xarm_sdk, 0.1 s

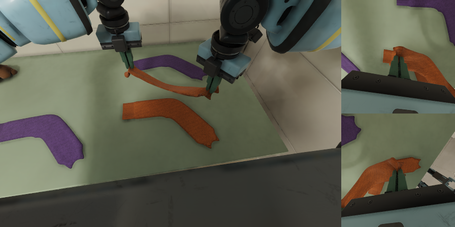R 453 -170 970, 1 -1 -100, -82 -57 -1, 3. L 596 73 967, 1 -1 -100, -3 -100 1, 3. Base. Head -8 58. Camera 187 -10 1281, 52 -7 -85, -14 -99 0
right.set_servo_cartesian([453.0, -169.6, 969.6, -179.6, -0.9, -55.0])
right.set_gripper_position(23)
left.set_servo_cartesian([596.0, 73.3, 967.1, 179.4, -0.8, -1.9])
left.set_gripper_position(26)
base.move(0.0, 0.0, 0.0)
head.move(-8.0, 58.1)

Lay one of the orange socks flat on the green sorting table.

right.set_servo_cartesian([444.5, -182.9, 960.9, -180.2, -0.8, -55.4])
right.set_gripper_position(2)
left.set_servo_cartesian([587.6, 58.0, 958.8, 179.5, -0.4, -0.9])
left.set_gripper_position(0)
base.move(0.0, 0.1, 0.0)
head.move(-7.9, 58.0)
